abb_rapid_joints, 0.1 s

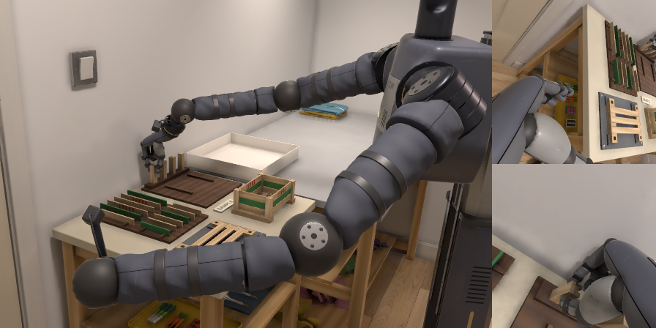R joints 63 30 -66 51 38 -56 50, 736 -332 67, 0 0 -100, 92 -39 0, 5, tips 15 31 124, 16 59 126, 6 43 74, -10 40 66, -22 39 60. L joints 45 36 -27 42 103 -91 7, 567 279 112, -50 -83 -26, -81 33 49, 96, tips 15 12 123, 21 -106 124, 4 -106 125, -13 -107 122, -28 -104 102. Torso joints 685. Camera 314 1068 609, 9 -94 -34, -99 -11 4
T_ROB_R: MoveAbsJ [63.0,30.5,-65.8,50.7,38.4,-55.8,49.9], vmax, fine, tool0;
T_ROB_R: g_MoveTo 5.1;
T_ROB_R: Set_thumb [15.2,31.1,124.3];
T_ROB_R: Set_index [15.8,59.0,125.6];
T_ROB_R: Set_middle [6.3,43.4,74.1];
T_ROB_R: Set_ring [-9.8,40.0,66.0];
T_ROB_R: Set_little [-21.5,39.2,59.9];
T_ROB_L: MoveAbsJ [45.2,35.6,-26.8,41.8,103.4,-90.7,6.7], vmax, fine, tool0;
T_ROB_L: g_MoveTo 96.0;
T_ROB_L: Set_thumb [15.1,12.0,123.1];
T_ROB_L: Set_index [21.1,-105.7,124.2];
T_ROB_L: Set_middle [4.0,-106.2,125.3];
T_ROB_L: Set_ring [-12.5,-106.9,121.5];
T_ROB_L: Set_little [-28.1,-104.4,102.2];
Set_torso [685.0];

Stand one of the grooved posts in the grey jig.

T_ROB_R: g_MoveTo 0.0;
T_ROB_R: Set_thumb [16.2,41.2,121.5];
T_ROB_R: Set_index [16.9,50.1,121.9];
T_ROB_R: Set_middle [6.3,43.4,71.6];
T_ROB_R: Set_ring [-9.8,40.5,63.5];
T_ROB_R: Set_little [-20.6,39.3,57.9];
